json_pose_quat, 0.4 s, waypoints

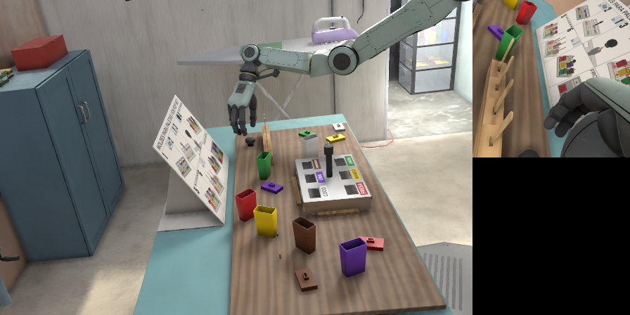R 760 89 90, 0 0 -100, 15 99 0, 58, tips 19 18 149, 31 94 150, 8 95 150, -14 48 80. Base. Camera 102 1487 724, 41 -80 -44, -91 -40 -12
{"arm": {"position": [0.760, 0.089, 0.090], "rotation": [0.001, -0.075, -0.997, 0.002], "gripper": 0.058, "thumb": [0.019, 0.018, 0.149], "index": [0.031, 0.094, 0.150], "middle": [0.008, 0.095, 0.150], "ring": [-0.014, 0.048, 0.080]}, "base": [0.000, 0.000, 0.000]}

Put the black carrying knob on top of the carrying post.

{"arm": {"position": [0.760, 0.082, 0.074], "rotation": [-0.002, -0.076, -0.997, 0.003], "thumb": [0.019, 0.017, 0.149], "ring": [-0.014, 0.048, 0.079]}}
